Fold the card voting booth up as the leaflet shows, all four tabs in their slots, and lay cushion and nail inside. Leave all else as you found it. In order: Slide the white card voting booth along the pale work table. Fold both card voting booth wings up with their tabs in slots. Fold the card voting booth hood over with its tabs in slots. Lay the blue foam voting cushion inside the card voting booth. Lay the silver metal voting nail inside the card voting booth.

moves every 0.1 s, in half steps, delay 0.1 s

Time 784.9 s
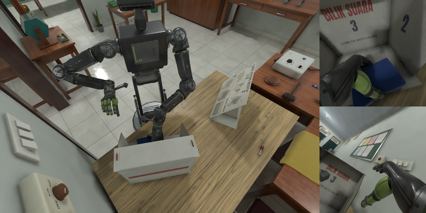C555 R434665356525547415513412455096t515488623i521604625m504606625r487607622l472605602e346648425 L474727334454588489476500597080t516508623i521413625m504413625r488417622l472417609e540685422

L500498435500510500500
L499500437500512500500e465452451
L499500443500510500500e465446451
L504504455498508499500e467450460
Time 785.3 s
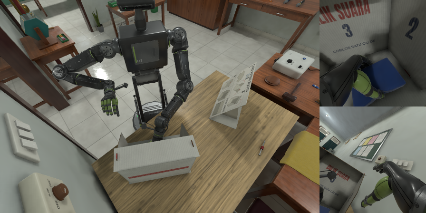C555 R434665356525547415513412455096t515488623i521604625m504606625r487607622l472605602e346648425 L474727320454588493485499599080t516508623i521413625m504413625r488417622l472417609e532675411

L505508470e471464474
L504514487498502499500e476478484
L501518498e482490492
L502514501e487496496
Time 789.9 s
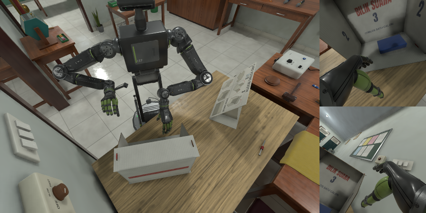C555 R434665355525547415513412455096t515488623i521604625m504606625r487607622l472605602e346648425 L499718371475596492456496590091t515505625i521400626m504397625r488400622l472402606e570673427

L586502559507486490500t500499499i500503500m500505500r500503500l500501500e554488547
L586502559506486489500e554484549
L586502559506486489500t500499500i500499500m500501500r500504500l500501500
L587502557506486489500t500503499i500501499m500502500r500502500l499498499
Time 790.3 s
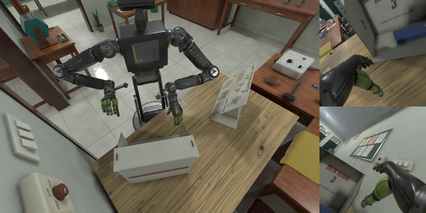C555 R434666355525547415513412455096t515488623i521604625m504606625r487607622l472605602e346648425 L518719384483598493446497584086t515503625i521402626m504401625r488403622l473407608e582670439

L587500555506486489500t500500499i500503500m500505500r500504500l499499500
L587502557507484492500t500498499m500505500e547468557
L586502559505484491500t500496500i500504500m500505500r500504500l499500500e546460559
L585500557506486489500t500496500l500501500e541462563
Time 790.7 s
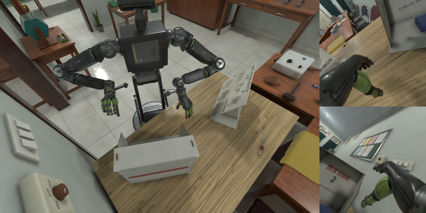C555 R434665355525547415513412455096t515488623i521604625m504606625r487607622l472605602e346648425 L535720394490599495438498578080t515501624i521406626m504406625r488406622l472406607e592663452

L585502557506486489500t500496501i500501500r500503500l500502501e536462566
L583502556505486491500t500498500i500501500m500502500e534456565
L578500552505486491500t500497500i500504500m500504500r500503500l500502501
L568500545505488491500i500504500m500503500
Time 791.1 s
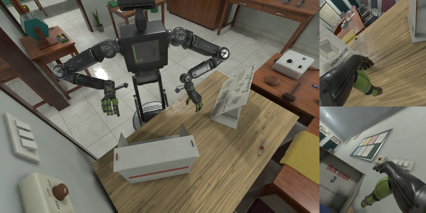C555 R434665356525547415513412455096t515488623i521604625m504606625r487607622l472605602e346648425 L556720408498600499429500570072t515497625i521410626m504410625r488410622l472408608e600654466

L550500533504492493500t500497500
L524498516t500496500i500501500m500502500
L505498504500498500500t500499500m500501500
L499500502t500497500i500502500m500502500
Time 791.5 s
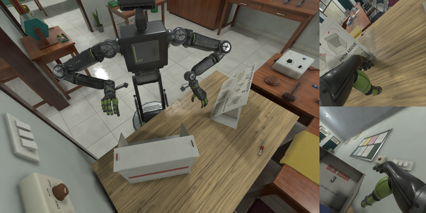C555 R434665356525547415513412455096t515488623i521604625m504606625r487607622l472605602e346648425 L561720411500600500427500568067t515494625i521412626m504412625r488411622l472409609e601650471

Lt500501500i500500499m500499500
Li500499500
Li500499500m500499500
L500498500
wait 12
B500500495
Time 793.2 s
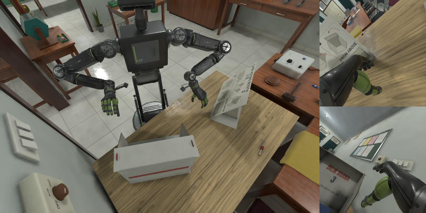C555 R434665356525547415513412455096t515488623i521604625m504606625r487607622l472605602e346648425 L561720411500600500427500568068t515495625i521411625m504411625r488411622l472409609e601650471

B501499485
B501498473
B502498462
B502498452
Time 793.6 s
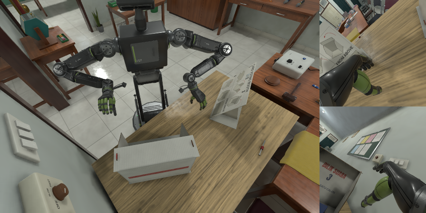C555 R425665358518547414510412454096t515488623i521604625m504606625r487607622l472605602e342648434 L555720403500600500432500573068t515495625i521411625m504411625r488411622l472409609e600650461

B503497443
B503496435
B503496430
B503496426
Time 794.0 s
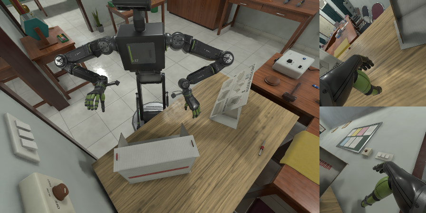C555 R402665367501547412501412453096t515488623i521604625m504606625r487607622l472605602e336648458 L539720387500600500447500585068t515495625i521411625m504411625r488411622l472409609e594650434

B503496424
B503496423
B504496424
B504496427
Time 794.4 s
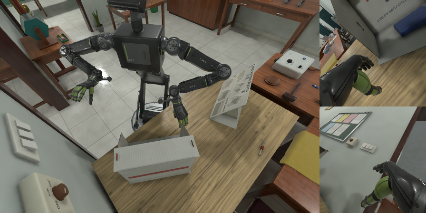C555 R378665384481547414490412454096t515488623i521604625m504606625r487607622l472605602e335648488 L515720371500600500468500595068t515495625i521411625m504411625r488411622l472409609e581650405

B503496433
B502497440
B502497448
B502498457
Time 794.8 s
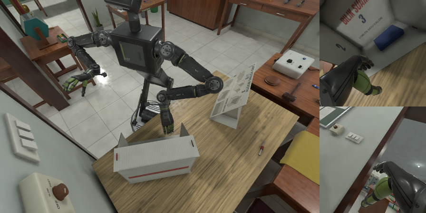C555 R362665401465547419481412457096t515488623i521604625m504606625r487607622l472605602e339648511 L494720363500600500487500599068t515495625i521411625m504411625r488411622l472409609e565650384

B502498467
B501499478
B500499490
hold
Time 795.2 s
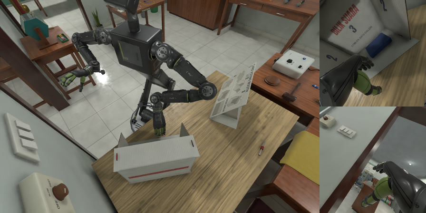C555 R356665409459547422478412458096t515488623i521604625m504606625r487607622l472605602e341648520 L486720361500600500494500600068t515495625i521411625m504411625r488411622l472409609e557650376

hold
hold
hold
hold
hold
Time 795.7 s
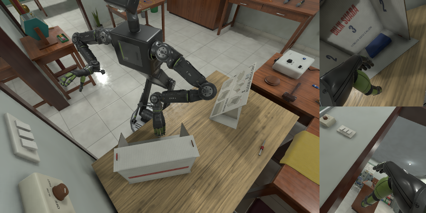C555 R357665409459547422478412458096t515488623i521604625m504606625r487607622l472605602e341648520 L486720361500600500494500600068t515495625i521411625m504411625r488411622l472409609e558650377

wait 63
Lt500502500i499497501m500505499r500501500
Lt500507500i498492500m500522491r500516496l501508502
Lt500513500i496490500m501541469r500537481l504531499
Lt500513499i495487498m502537455r502545458l507551477
Lt500510498m502520461r502529453l505541457
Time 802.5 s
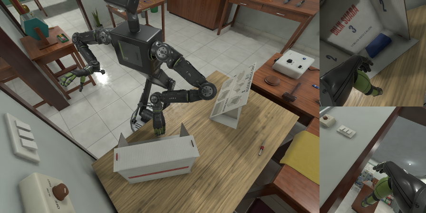C555 R357665409459547422478412458096t515488623i521604625m504606625r487607622l472605602e341648520 L486720361500600500494500600066t515505625i518402626m505445605r487439610l475431610e558650377

Lm501505479r502512469l502518457
Ll500501473
Lr500500497
Lr500500495l501500496
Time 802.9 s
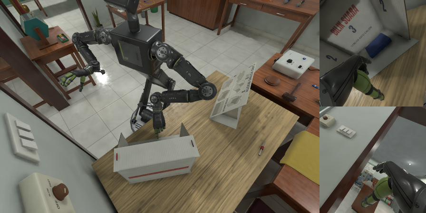C555 R357665409459547422478412458096t515488623i521604625m504606625r487607622l472605602e341648520 L486720361500600500494500600071t515512623i515395624m506456575r490460570l478461561e558650377

L503500503501498498500t500498501i500502501r500499497
L524504512502488492500r500500498
L547508523503478484500t500495501i500504501r500500499
L569512535505468478500t500493502m500500499l500500499
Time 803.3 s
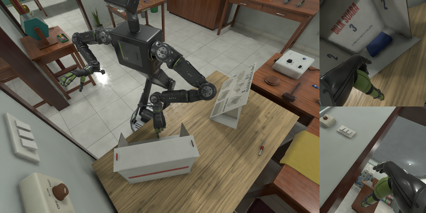C555 R357665409459547422478412458096t515488623i521604625m504606625r487607622l472605602e341648520 L491721364506600502485499599067t515509624i515398625m506456575r490460567l479461560e558651377

L581514541507462473500t500489502i500506502m500500497r500500497l500500498
L590514541507460471500t500496500i500501499m500500499r500500499l500500499
L597512539507462473500m500500501l500500501
L602508530506466475500t500500499i500500499r500500501l500500501
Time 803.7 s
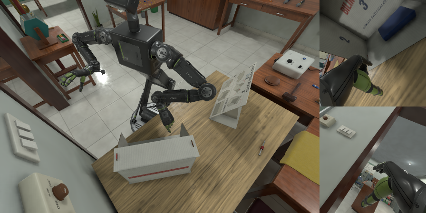C555 R357665409459547422478412458096t515488623i521604625m504606625r487607622l472605602e341648520 L508724372522597510461500592055t515501625i515404626m506456573r490460565l479461559e560651379

L604502523505472477500t500498500i500504500
L606494517504480482500t500496500i500506500
L606490511504486487500t500496500
L606484503503490490500i500504497
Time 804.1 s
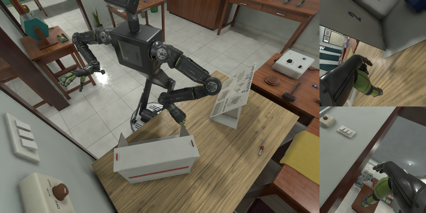C555 R357665409459547422478412458096t515488623i521604625m504606625r487607622l472605602e341648520 L535724377534592519443504582050t515498625i515409625m506456574r490460566l479461559e568640385

L606480496502494492500t500497498i500505493
L604476489502496494500t500497496i500505492
L604472485502498494500t500496493i500504492
L601470480500498494500t500496493i500504493e514424542
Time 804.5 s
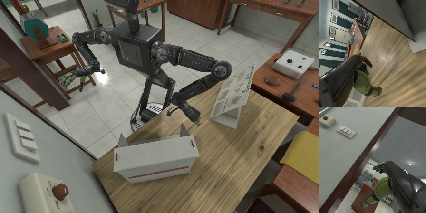C555 R357665409459547422478412458096t515488623i521604625m504606625r487607622l472605602e341648520 L555720375538590521441506580043t515494622i516415618m506456574r490460566l479461559e574619393

L599466473500496494500t500495491i500504492
L593462465502494494500t500494491i500504493
L589458457502494494500t500495492i500504496
L584456449500496494500t500495494
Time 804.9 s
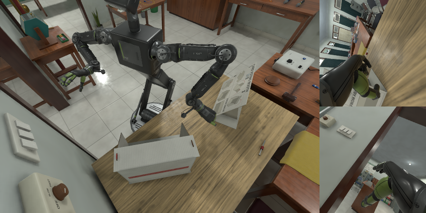C555 R357665409459547422478412458096t515488623i521604625m504606625r487607622l472605602e341648520 L577713368541588524438507578034t516487611i516421608m506456574r490460566l479461559e575606401

L581454444500496494500t500498500i500501500
L576452440502494494500t500497501i501503499m500500499r500500499l500500499
L571450437502494494500t500499499i500501499m500500499r500500501l501500500
L569450434500494494500t501496498i501504499r500500499l500500499
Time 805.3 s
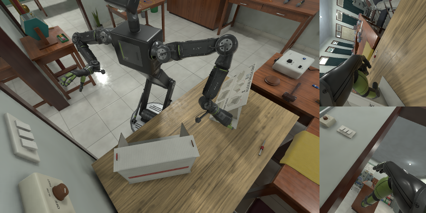C555 R357665409459547422478412458096t515488623i521604625m504606625r487607622l472605602e341648520 L597702354544586527435509576028t516483609i516424607m506456574r490460566l479461559e575601404

L571452435499494496500t501493497i501506498m500500497r500500497l500499498
L574454440499494496500t501491498i501509498r500500497l501500497
L579456443500494494500t500502500i499497501m500500501r500500501l500500501
L587464452500494494500m500500503
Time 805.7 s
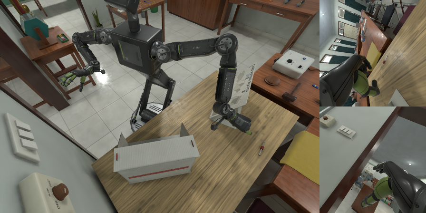C555 R357665409459547422478412458096t515488623i521604625m504606625r487607622l472605602e341648520 L611693342545585529432511573017t516476606i517431605m506456571r490460563l479461557e574603402

L592476460500496494500l500500502
L600486471499496496500
L602494482501496496500
L602498491501498496500
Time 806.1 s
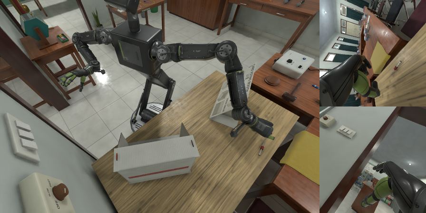C555 R357665409459547422478412458096t515488623i521604625m504606625r487607622l472605602e341648520 L633689333546583531430513570027t516482607i516424608m506456574r490460566l479461559e574611397

L597500493499498496500
L578500493499498496500
L558502497
L530500499
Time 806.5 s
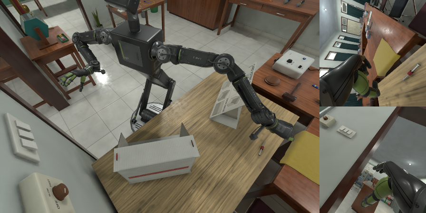C555 R357665409459547422478412458096t515488623i521604625m504606625r487607622l472605602e341648520 L652690331547582533429513569027t516482607i516424608m506456574r490460566l479461559e573624391

hold
hold
hold
hold
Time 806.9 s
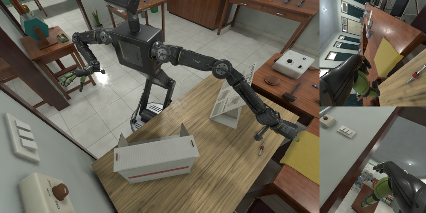C555 R357665409459547422478412458096t515488623i521604625m504606625r487607622l472605602e341648520 L655690331547582532429514569027t516482607i516424608m506456574r490460566l479461559e572625390

hold
L496500501
hold
L495496503
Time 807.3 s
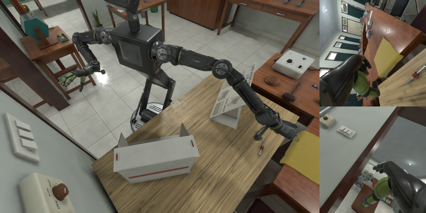C555 R357665409459547422478412458096t515488623i521604625m504606625r487607622l472605602e341648520 L655690331548582532429514569027t516482607i516424608m506456574r490460566l479461559e572625390

hold
hold
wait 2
L498498499
hold
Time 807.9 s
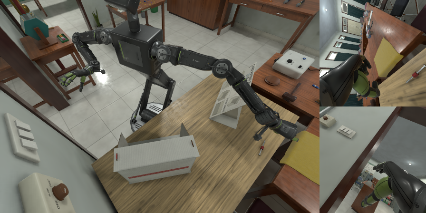C555 R357665409459547422478412458096t515488623i521604625m504606625r487607622l472605602e341648520 L655690331548582532429514569027t516482607i516424608m506456574r490460566l479461559e573625390

hold
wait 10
R497502501 L497498501
R497508501e500510500 L497506501e500512500
R497522501e500524500 L497520501e500524500
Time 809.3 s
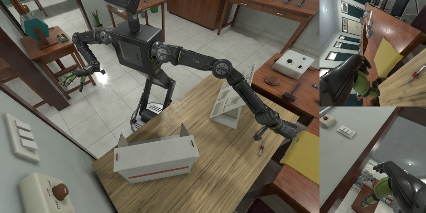C555 R357667409459547422478412458096t515488623i521604625m504606625r487607622l472605602e341649520 L655692331547582532429514569027t516482607i516424608m506456574r490460566l479461559e573626390

R499534502e500536500 L497532501e500536500
R499542502e501542498 L499540502e500544500
R498552499e501548498 L497550501e497550495
R498548499e501546498 L497546501e497546497
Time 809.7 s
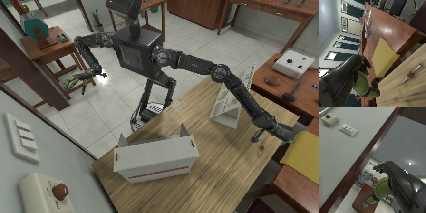C555 R357677409459547422478412458096t515488623i521604625m504606625r487607622l472605602e341658520 L655702331547582532429514569027t516482607i516424608m506456574r490460566l479461559e572635390

R497538501e500540500 L497536501e500540500
R497538501e500540500 L498536499e500542500
R497538501e500540500 L497536501e500542500
R498538499e500542500 L497536501e500540500
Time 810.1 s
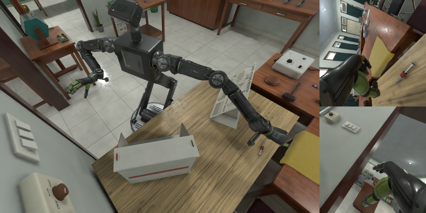C555 R357686409459547422478412458096t515488623i521604625m504606625r487607622l472605602e341666520 L655711331547582532429514569027t516482607i516424608m506456574r490460566l479461559e572644390

R498540499e500542500 L498536499e500542500
R498538499e500540500 L498534499e500540500
R497536501e500538500 L497534501e500538500
R497540501e500540500 L497538501e500540500
